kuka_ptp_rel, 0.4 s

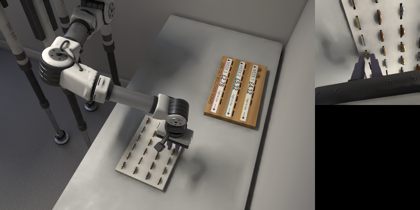R joints 75 102 -106 100 -80 73 106, 697 -231 46, -1 1 -100, -99 -11 1, 16. Torso joints 609. Base. Camera 897 -682 978, -30 51 -81, 86 51 0

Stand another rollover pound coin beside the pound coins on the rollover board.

PTP_REL {A1 -0.20, A2 -0.61, A3 -0.76, A4 -0.17, A5 -0.68, A6 -0.65, A7 0.11}
